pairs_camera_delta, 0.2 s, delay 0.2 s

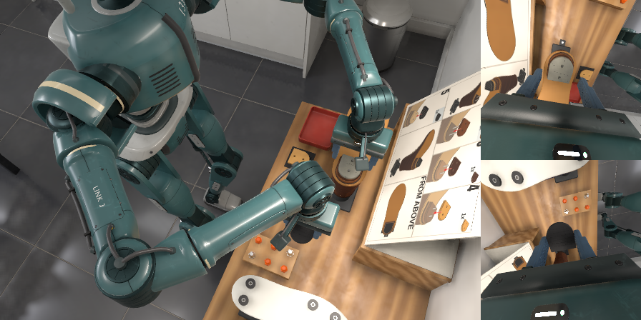R 129 139 801, 9 48 87, -91 -31 26, 49. L 257 -3 891, 8 47 88, -90 -34 27, 70. Base. Camera 1054, -9 -47 -88

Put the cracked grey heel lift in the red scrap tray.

R: position x=+0 y=+0 z=+0 grip=-10 | L: position x=+4 y=+15 z=+26 rotation rx=-0.1 ry=-0.5 rz=-0.9 | base forward=+0 left=+0 turn_left=+0.0
